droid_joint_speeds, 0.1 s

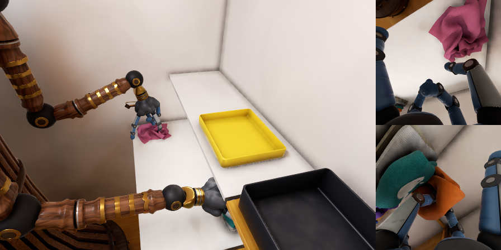R joints 7 -3 -4 86 -12 -11 13, 777 -290 936, 95 -9 -29, 29 -3 96, 7, tips 0 -12 179, 142 0 161, 3 15 180, -146 0 158. L joints 7 -4 -2 113 6 -93 -80, 573 258 930, 28 -8 -96, -23 96 -14, 50, tips 0 35 179, 139 0 161, 0 -35 179, 26 0 113. Torso joints 577. Camera 395 -660 1615, 30 75 -59, 94 -35 3

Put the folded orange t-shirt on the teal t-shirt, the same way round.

[-0.06, -0.01, 0.05, 0.12, 0.29, -0.45, -0.28, 1.00, 0.000, 0.000, 0.000, 0.000, 0.000, 0.000, 0.000, 0.000, 0.000, 0.000, 0.000, 0.000, 0.00, 0.00, 0.00, 0.00, 0.00, 0.00, 0.00, 0.74, 0.000, 0.000, 0.000, 0.000, 0.000, 0.000, 0.000, 0.000, 0.000, 0.000, 0.000, 0.000, 0.000]
